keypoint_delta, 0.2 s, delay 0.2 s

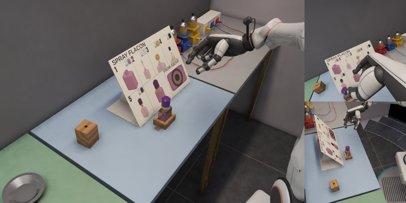R 178 544 900, -72 61 -33, -37 7 93, 35, tips 21 27 177, 21 106 178, 9 62 105, -14 57 94, -31 55 85. Camera 800, 2 63 78, 100 -2 0

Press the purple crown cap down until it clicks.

done
